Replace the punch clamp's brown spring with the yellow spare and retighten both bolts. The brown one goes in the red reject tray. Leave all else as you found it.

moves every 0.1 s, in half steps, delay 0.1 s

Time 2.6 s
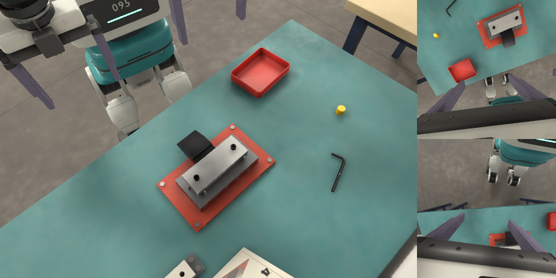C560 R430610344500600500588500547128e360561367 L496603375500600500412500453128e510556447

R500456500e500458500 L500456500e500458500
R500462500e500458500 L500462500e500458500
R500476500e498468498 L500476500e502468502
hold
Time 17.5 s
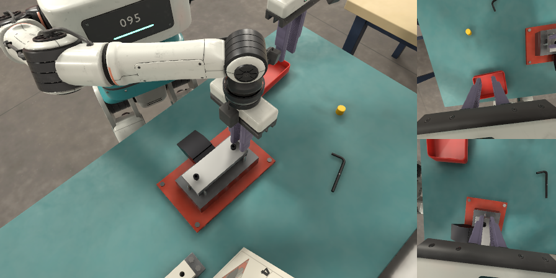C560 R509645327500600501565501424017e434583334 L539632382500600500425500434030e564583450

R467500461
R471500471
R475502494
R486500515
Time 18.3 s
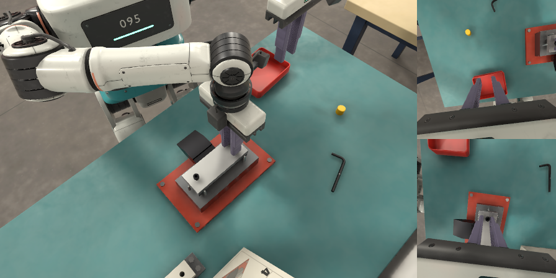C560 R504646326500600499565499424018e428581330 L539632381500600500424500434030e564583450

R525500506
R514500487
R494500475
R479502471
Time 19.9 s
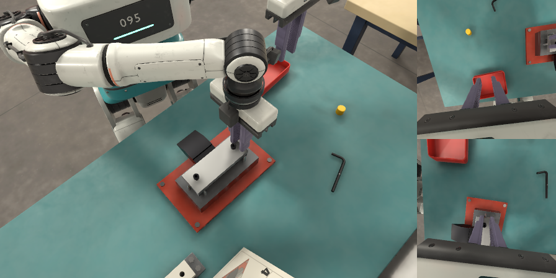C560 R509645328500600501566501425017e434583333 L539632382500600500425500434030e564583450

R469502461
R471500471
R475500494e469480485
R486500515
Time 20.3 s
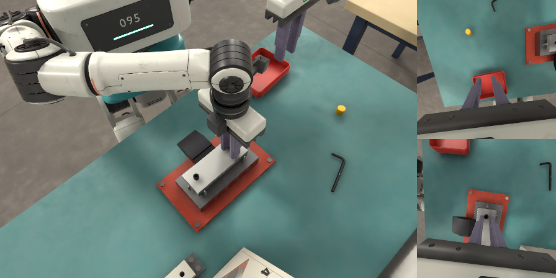C560 R502646323500600501565501424016e428583329 L539632382500600500424500434030e564583450

R504500526
R522500531
R532500541
R527500530
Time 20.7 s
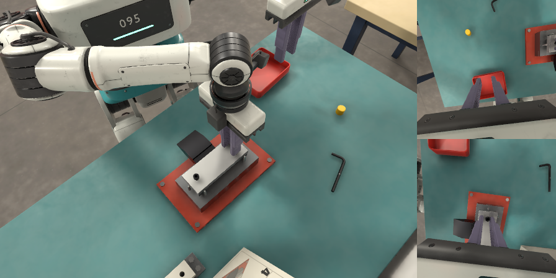C560 R504645326501600499565499424018e428580330 L539632381500600500424500434030e564582450

R523500506
R514502485
R496502474
R479502471
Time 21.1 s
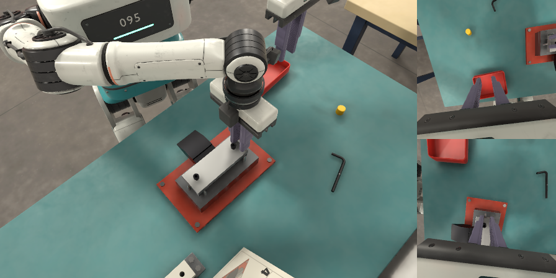C560 R509645328500600501566501424018e434582334 L539632382500600500425500434030e564582450

R467500461
R471500471
R475500498
R487500518
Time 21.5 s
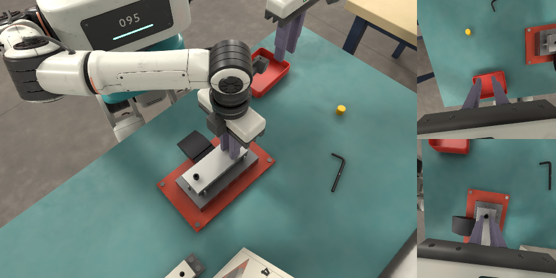C560 R502646323500600501565500424016e428582329 L539632382500600500424500434030e564583450

R506500525
R518500523500500500503
R517500513502498502500
R508500501
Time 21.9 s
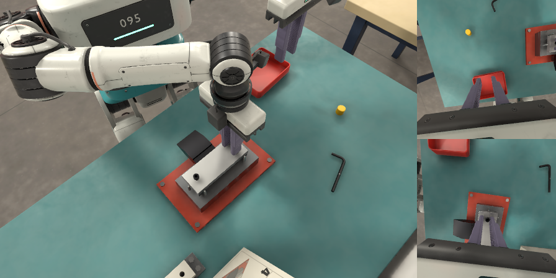C560 R504646326501600499565499424019e428580330 L539632382500600500424500434030e564582450

hold
hold
hold
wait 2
R502496500
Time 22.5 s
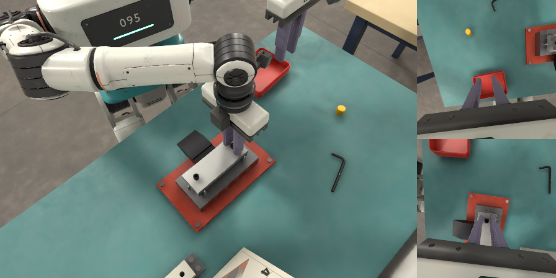C560 R505646326500600500565500424021e430582331 L539632382500600500424500434030e564582450

R500490498500500500508
R491484493
R481480483500500500533
R466482469
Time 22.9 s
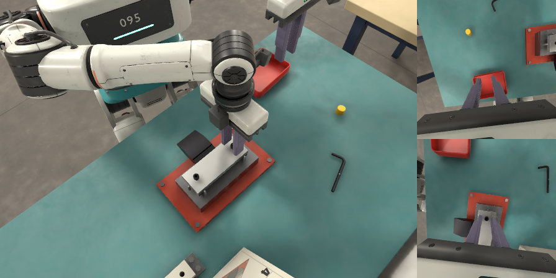C560 R503643325500600500565500424037e429581330 L539632382500600500424500434030e564582450

R457488463500500500518
R460496466
R472500477
R488500488
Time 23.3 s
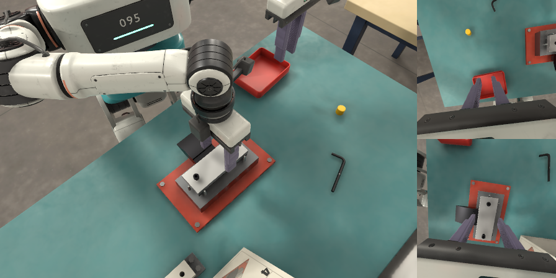C560 R495641318501600500565500424066e421579326 L539632382500600500424500434030e564583450

hold
R500500500
hold
hold
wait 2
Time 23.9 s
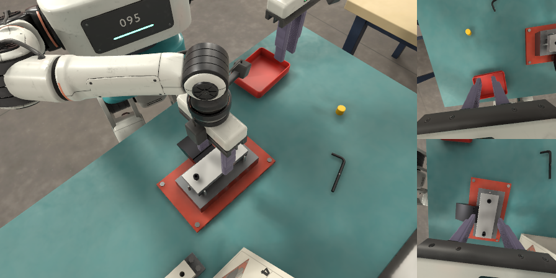C560 R494641317500600500565500424066e420579325 L539632382500600500424500434030e564582450

R500508500
R500516500
R500526500500502500500
R498532500
R498530500
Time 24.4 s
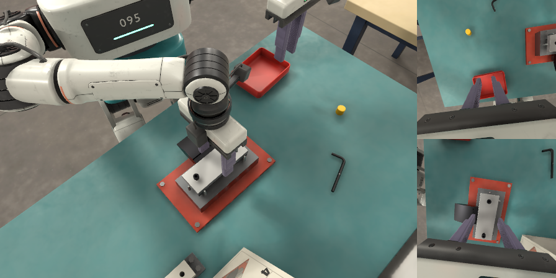C560 R495644317500600500565500424066e420580324 L539632382500600500424500434030e564582450

R500520500
hold
hold
R500500500500500500460
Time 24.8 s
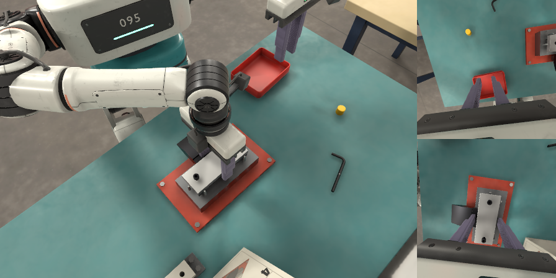C560 R494649317500600500565500424066e419582323 L539632382500600500424500434030e564582450

R500500500500500500460
R500500500500500500460
hold
R500500500500500500460
R500500500500500500490
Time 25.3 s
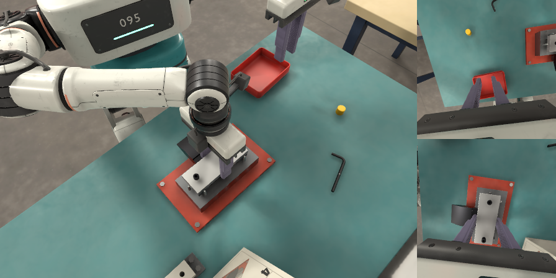C560 R494649317500600500565500424056e419582323 L539632382500600500424500434030e564582450

R500500500500500500490
R500500500500500500490
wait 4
R500498500
R500492500
R500486500
R500478500
R500478502
R500484502
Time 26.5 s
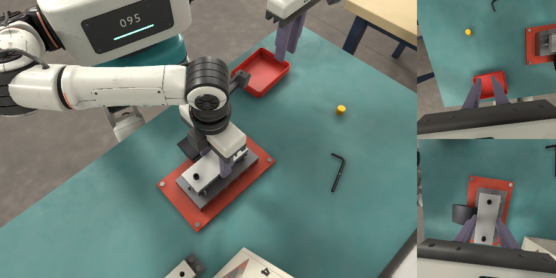C560 R494647317500600500565500424056e419582323 L539632382500600500424500434030e564583450

R500484500
hold
hold
hold
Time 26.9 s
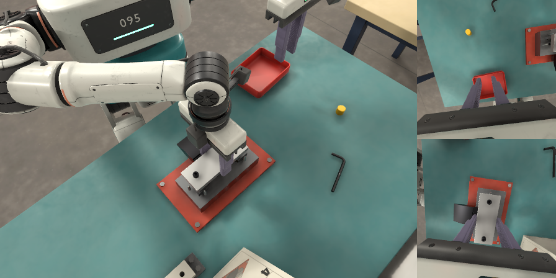C560 R494645317500600500565500424056e420581324 L539632382500600500424500434030e564582450

R500490500 L492500489
R498482500 L481502475
R492468499 L465504453
R482460499e485476505 L454504435
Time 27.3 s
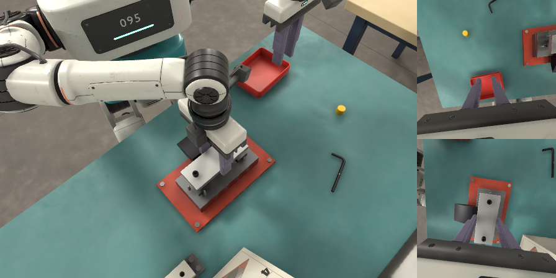C560 R494643317500600500565500424056e420580324 L537633378500600500425500434030e564580448

R459460497e461472495 L448504424
R435466497e436474483 L444506420
R416476494e417480476 L441506419
R406488494e407486478 L443506419
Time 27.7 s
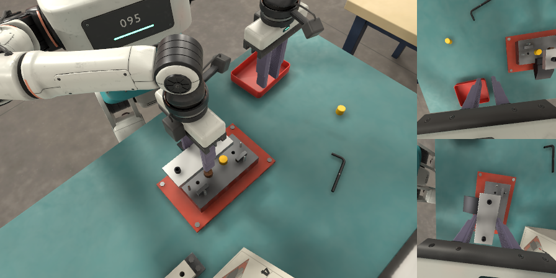C560 R484636316500600500565499424056e411575323 L525634361501600501424501434030e559570431

R401494493e404492482 L443506419
R399496493e404498486 L443506419
R400494495e403502492 L443504419
R400494495e404504498 L443504419
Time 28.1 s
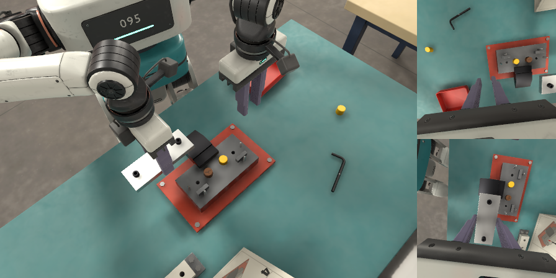C560 R462636314501600500565499424056e390573318 L513636344501600501425501434030e550564411

R399496493e405508502 L446506420
R401496493e406512508 L446508420
R404496494e411516513 L449516426
R412494495e420516516 L454522435
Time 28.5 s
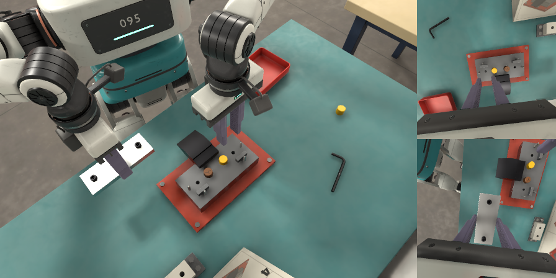C560 R441636313501600500565499424056e368576319 L501637326500600501425501434030e538564394

R434494495e442514514 L467522453
R457496497e463510510 L481518471
R480496499e483504505 L494510487
Re496498503 L499502496
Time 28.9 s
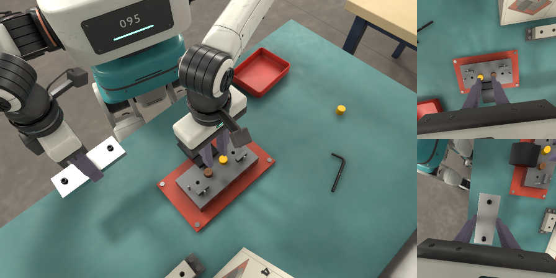C560 R428636312500600500565500424056e354579322 L494642317500600500424501434030e529568384

hold
hold
hold
hold
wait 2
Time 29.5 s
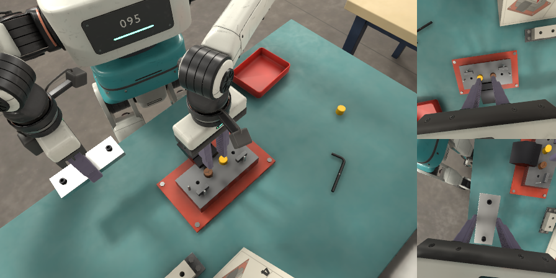C560 R428636312500600500565500424056e354579322 L494642317500600500424500434030e529568383

hold
R500494502
hold
L500500502
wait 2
L493504495
L486512490
L481522485
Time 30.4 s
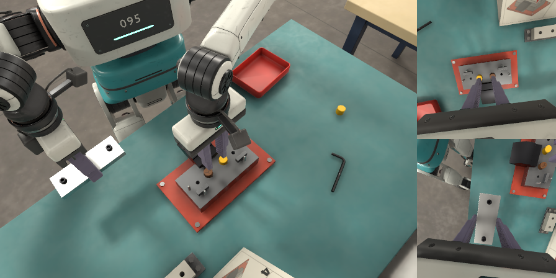C560 R428636312500600500565500424056e354579322 L494642316500600500425500434030e529568383

L481530483
L486532488
L493532495
L498524500
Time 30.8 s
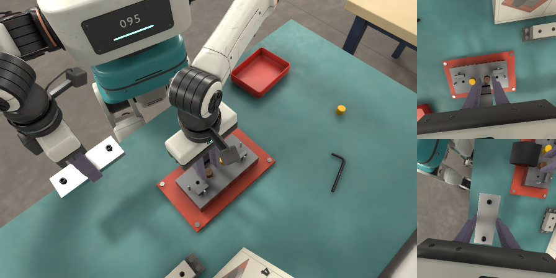C560 R428636312500600500565500424056e354579322 L490649313500600500425500434030e526572379

L500514500
L500506500
hold
hold
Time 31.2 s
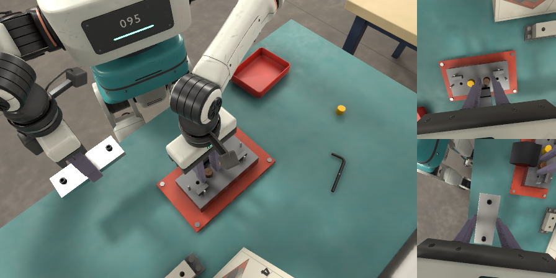C560 R428636312500600500565500424056e354579322 L490652313500600500425500434030e526573378

L500498500500502502470
hold
L500500502500500500500
hold
hold
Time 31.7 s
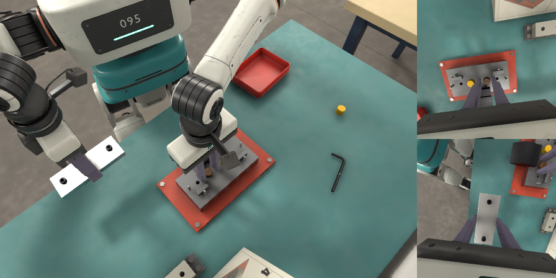C560 R428636312500600500565500424056e354579322 L490652313500600500424500435020e527573378

hold
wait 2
L500492500e494490503
L500484502
L503472506
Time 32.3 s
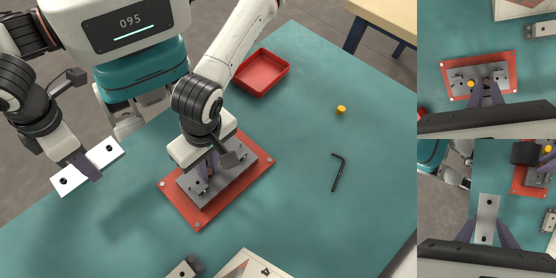C560 R428636312500600500565500424056e354579322 L490651313500600500424500435019e526573378

L506462511
L515454528
L525456550
R500494502 L537466571
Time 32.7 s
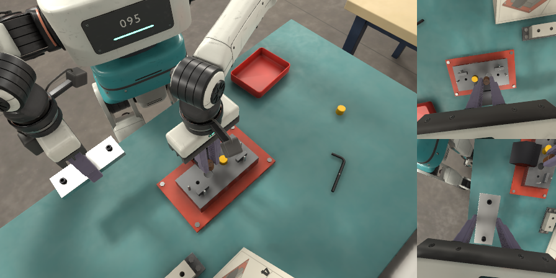C560 R428636312500600500565500424056e354579322 L492644316500600500424500435019e528569382

L543478584
L546490589e556480578
L546498591
L547500593
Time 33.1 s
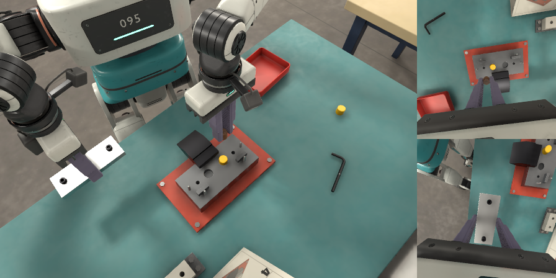C560 R428636312500600500565500424056e354579322 L500639333500600499424499435019e540563397

L549500595
L549500595e548510589
L549500595e542516592
L549500595e541526594
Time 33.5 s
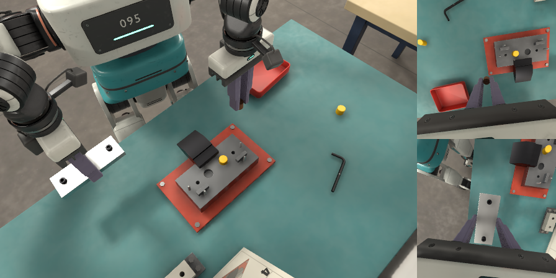C560 R428636312500600500565500424056e354579322 L511638353500600499424499435019e552565417

L549502595e539536595
L548506591e538550591
L546514589e539572583
L543528582e531580576
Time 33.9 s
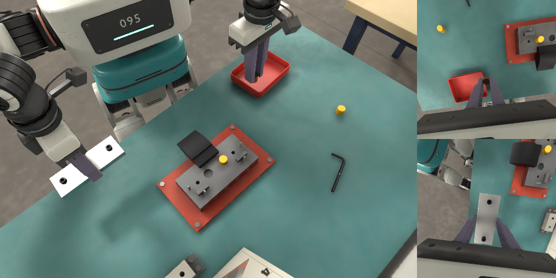C560 R428636312500600500565500424056e354579322 L521639373499600499424499435019e561573438

L539540570
L527536552
L518526533
L509514517
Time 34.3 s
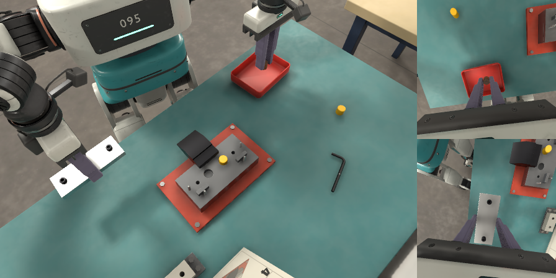C560 R428636312500600500565500424056e354579322 L529646388499600499424499435019e566589453

hold
hold
hold
L500510500
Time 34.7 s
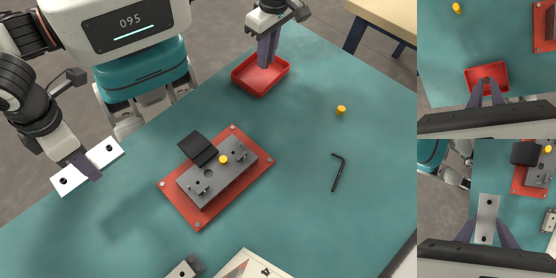C560 R428636312500600500565500424056e354579322 L530648390500600500424500435019e566592454

L500520500
L500530502
L500538500
L500536500
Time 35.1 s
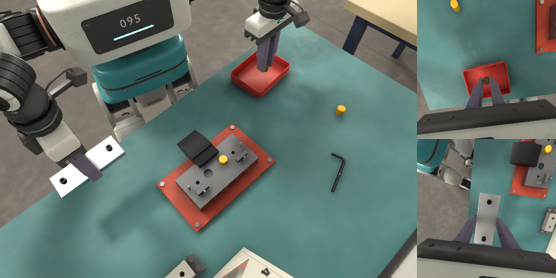C560 R428636312500600500565500424056e354579322 L530651390500600500424500435019e567593455

L500528502
L500518500
L500510500500500500515
hold
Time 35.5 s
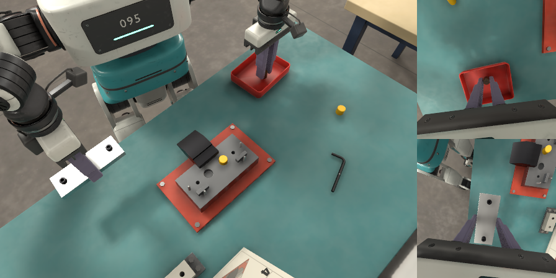C560 R428636312500600500565500424056e354579322 L530658390500600500424500435019e567596455

hold
hold
hold
hold
L500490500
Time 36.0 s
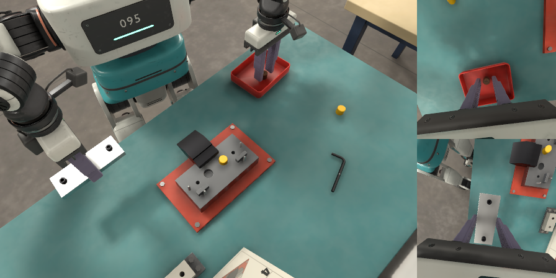C560 R428636312500600500565500424056e354579322 L530658390500600500424500435034e567596455

L500480500
L508464497
L516454489
L536454475e497478492
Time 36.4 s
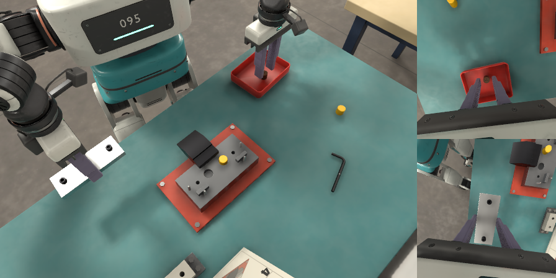C560 R428636312500600500565500424056e354579322 L530654389500600500424500435034e567595455

L556462462500500500504e498476488
L571476453e499480482
L580490448500500498507
L583498443
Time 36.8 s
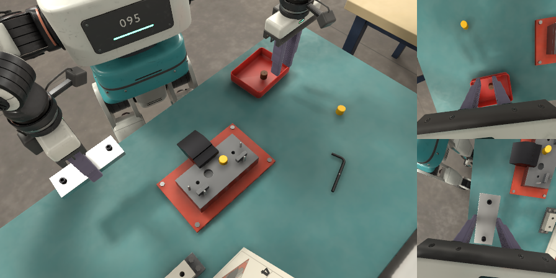C560 R428636312500600500565500424056e354579322 L541646382499600500424500435034e567590452

L585498441498500498505
L585500441
L583502443e498480452
L580508446500500498500e495480450
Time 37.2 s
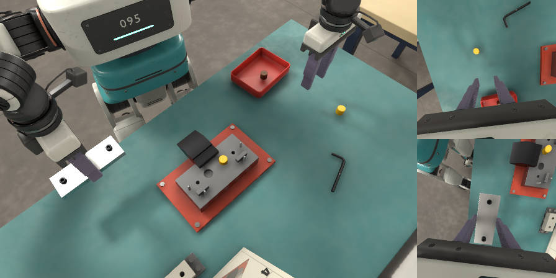C560 R428636312500600500565500424056e354579322 L560645369499600500424499435044e567587444

L573514451
L552518462
L533516478498500498503
L514510489
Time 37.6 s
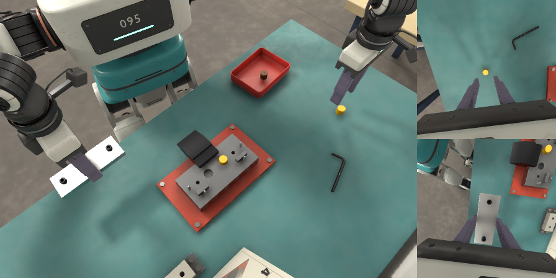C560 R428636312500600500565500424056e354579322 L574648359499600501424500435044e566585433

hold
hold
hold
hold
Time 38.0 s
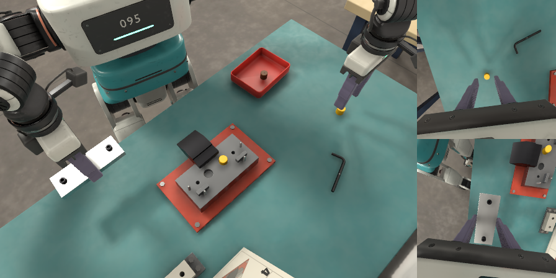C560 R428636312500600500565500424056e354579322 L576649358499600500424500435047e566585432

L500508500
L500516498
L500526498
L500532498
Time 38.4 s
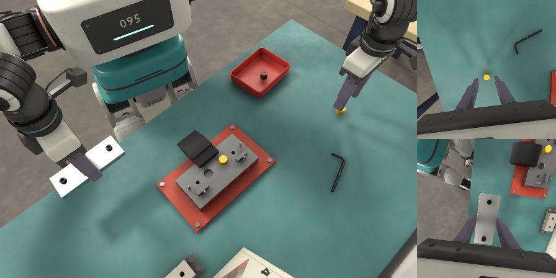C560 R428636312500600500565500424056e354579322 L576651357500600500424500435047e566586432

L500534498
L500528498e506520501
L498520502e507520503
L500512502e504516501
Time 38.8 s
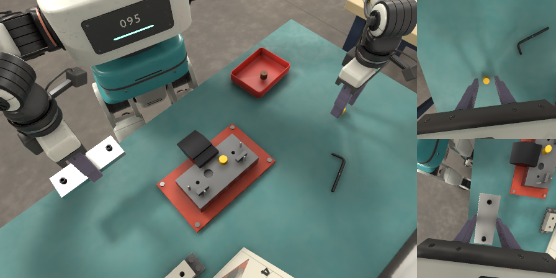C560 R428636312500600500565500424056e354579322 L576658357500600500424500435047e567589432

L500506500
hold
hold
L500500502500500500460
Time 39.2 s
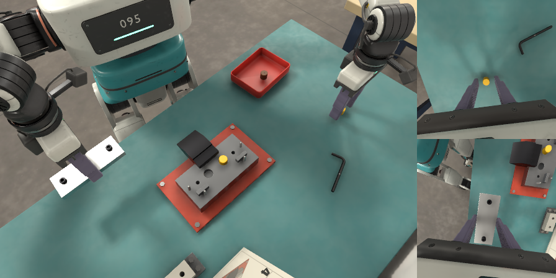C560 R428636312500600500565500424056e354579322 L576659357500600500424500435047e568591432

L500500502500500500460
L500498500500500500460
L500498500500500500463
hold
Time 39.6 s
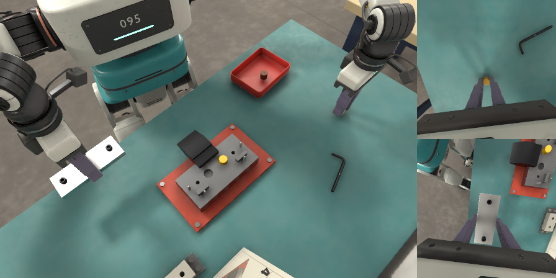C560 R428636312500600500565500424056e354579322 L576659357500600500424500435019e568591432

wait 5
L500490500
L496478499
L482462491
L465448484
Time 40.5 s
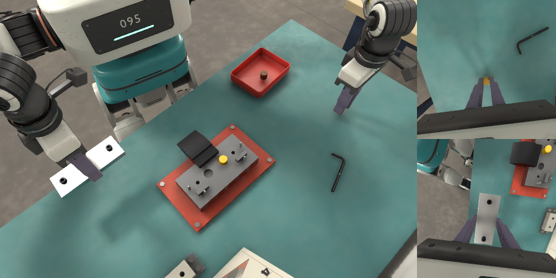C560 R428636312500600500565500424056e354579322 L575656356500600500424500435019e568590432

L447436475
L433434467
L422446461500500500500
L416462458e478464453
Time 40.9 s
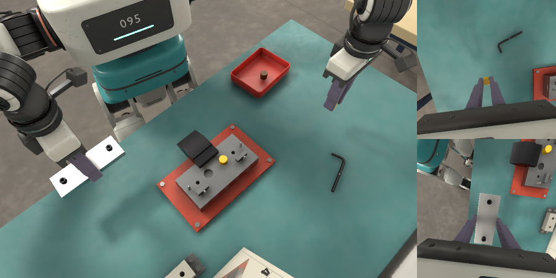C560 R428636312500600500565500424056e354579322 L563643350500600500424500435019e565585426

L409480457e475466450
L405492454e472474446
L404500452e469480440
L404500452e465482439
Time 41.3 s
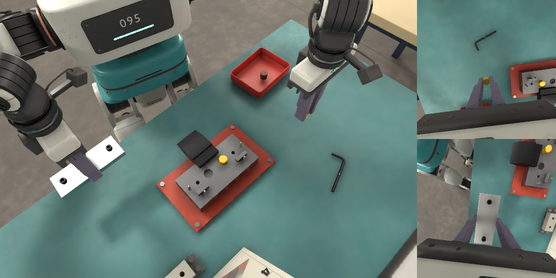C560 R428636312500600500565500424056e354579322 L543639340501600500424501435019e560578415

L402500452e460482436
L402500452
L404498450
L404500452
